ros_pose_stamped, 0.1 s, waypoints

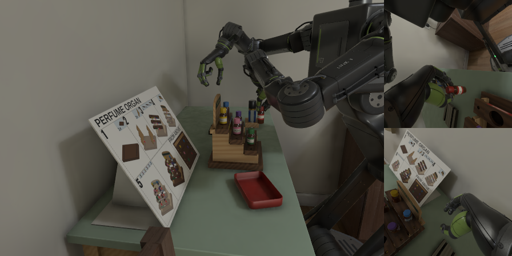R 465 -177 1032, -3 20 -98, 99 17 0, 32, tips 15 23 124, 24 70 126, 6 70 126, -10 40 66, -21 39 60. L 282 -117 934, 19 -33 -92, 85 53 -2, 14, tips 15 -32 124, 24 -61 126, 6 -61 125, -10 -43 56, -22 -42 51. Base. Camera 594 846 1185, -4 -95 -31, -100 5 -4
right_pose: {position: {x: 0.4650, y: -0.1775, z: 1.0321}, orientation: {x: -0.641, y: -0.761, z: -0.068, w: 0.078}}
right_gripper: {position: 0.0317}
right_thumb: {thumb_x: 0.0147, thumb_y: 0.0233, thumb_z: 0.1240}
right_index: {index_x: 0.0237, index_y: 0.0699, index_z: 0.1256}
right_middle: {middle_x: 0.0060, middle_y: 0.0699, middle_z: 0.1256}
right_ring: {ring_x: -0.0097, ring_y: 0.0403, ring_z: 0.0659}
right_little: {little_x: -0.0213, little_y: 0.0389, little_z: 0.0596}
left_pose: {position: {x: 0.2817, y: -0.1165, z: 0.9336}, orientation: {x: 0.471, y: 0.860, z: -0.103, w: 0.166}}
left_gripper: {position: 0.0137}
left_thumb: {thumb_x: 0.0152, thumb_y: -0.0319, thumb_z: 0.1243}
left_index: {index_x: 0.0241, index_y: -0.0605, index_z: 0.1257}
left_middle: {middle_x: 0.0061, middle_y: -0.0607, middle_z: 0.1252}
left_ring: {ring_x: -0.0098, ring_y: -0.0429, ring_z: 0.0560}
left_little: {little_x: -0.0221, little_y: -0.0419, little_z: 0.0510}
base: {forward: 0.0000, left: 0.0000, turn_left: 0.000}

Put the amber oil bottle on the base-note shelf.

right_pose: {position: {x: 0.4647, y: -0.1779, z: 1.0321}, orientation: {x: -0.644, y: -0.758, z: -0.068, w: 0.077}}
right_gripper: {position: 0.0323}
right_index: {index_x: 0.0238, index_y: 0.0701, index_z: 0.1256}
right_middle: {middle_x: 0.0060, middle_y: 0.0707, middle_z: 0.1256}
right_ring: {ring_x: -0.0097, ring_y: 0.0404, ring_z: 0.0652}
right_little: {little_x: -0.0220, little_y: 0.0396, little_z: 0.0587}
left_pose: {position: {x: 0.3033, y: -0.0876, z: 0.9336}, orientation: {x: 0.403, y: 0.895, z: -0.088, w: 0.169}}
left_gripper: {position: 0.0005}
left_thumb: {thumb_x: 0.0163, thumb_y: -0.0407, thumb_z: 0.1221}
left_index: {index_x: 0.0228, index_y: -0.0549, index_z: 0.1238}
left_middle: {middle_x: 0.0060, middle_y: -0.0574, middle_z: 0.1240}
left_ring: {ring_x: -0.0100, ring_y: -0.0419, ring_z: 0.0563}
left_little: {little_x: -0.0214, little_y: -0.0415, little_z: 0.0508}
base: {forward: 0.0004, left: -0.0005, turn_left: 0.000}
